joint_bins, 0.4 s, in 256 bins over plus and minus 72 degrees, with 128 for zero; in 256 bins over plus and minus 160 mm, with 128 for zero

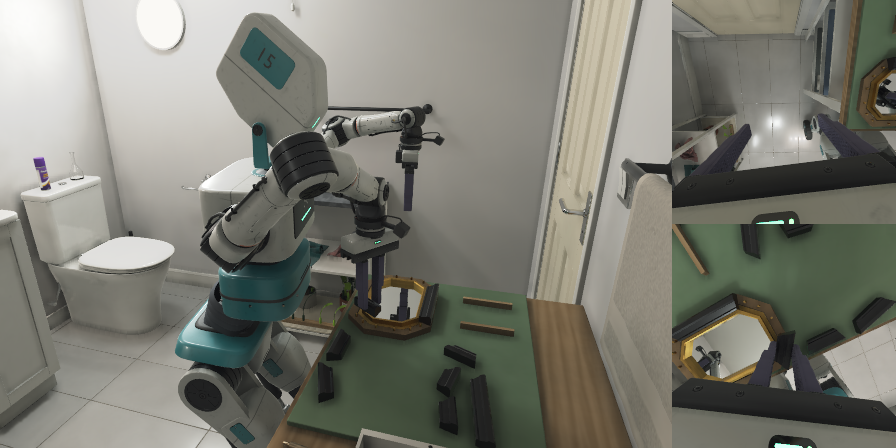R joints 138 30 -122 127 -58 65 122, 319 -116 100, 1 -1 -100, -69 -72 0, 29. L joints 141 69 -121 105 -69 103 -147, 390 380 182, 0 0 -100, 0 -100 0, 124. Torso joints 272. Base. Camera 406 -1039 642, -16 92 -36, 99 17 -1

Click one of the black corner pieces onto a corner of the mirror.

128 117 128 133 127 118 152 0 128 128 128 128 128 128 128 247 128 128 128 128
